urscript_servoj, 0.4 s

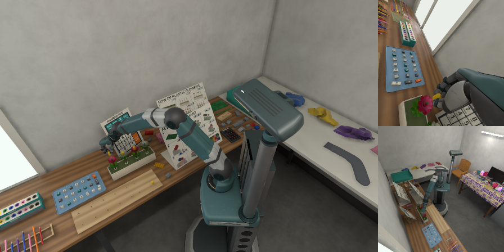R joints 16 34 87 22 0, 696 -169 211, 0 0 -100, 96 -28 0, 7, tips 15 36 124, 24 59 125, 7 59 125. Torso joints 625. Base. Camera 151 690 1192, 6 -75 -66, -100 -6 -3
servoj([0.2832, 0.5943, 1.5116, 0.3908, -0.0005])
rq_move(235)
set_thumb([0.015, 0.036, 0.124])
set_index([0.024, 0.059, 0.125])
set_middle([0.007, 0.059, 0.125])
set_torso([0.625])
set_base([0.000, 0.000, 0.0000])

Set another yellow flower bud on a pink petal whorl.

servoj([0.2836, 0.6041, 1.5235, 0.3677, -0.0010])
rq_move(255)
set_thumb([0.016, 0.045, 0.121])
set_index([0.023, 0.054, 0.124])
set_middle([0.007, 0.056, 0.124])
set_base([0.000, 0.000, -0.0004])
